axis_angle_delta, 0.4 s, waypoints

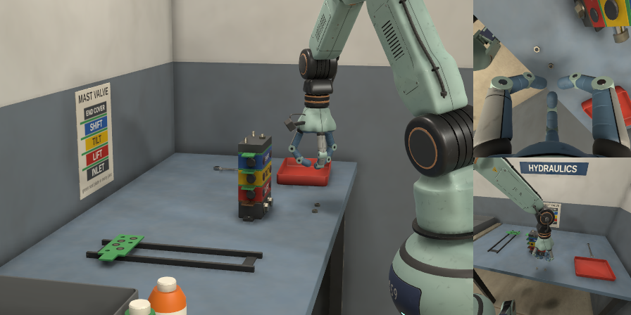R 96 -412 100, 0 0 -100, 0 -100 0, 19, tips 0 -18 133, 15 9 133, -15 9 133. Base. Camera 583 1232 505, -17 -96 -22, -98 17 0

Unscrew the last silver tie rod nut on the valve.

position: 2.1 0.2 10.4; rotation: 0.01 -0.02 -1.00 44.7; gripper: 2.0; thumb: 0.0 -0.1 0.0; index: 0.1 0.1 0.0; middle: -0.1 0.0 0.0
base: 0.0 0.0 0.0
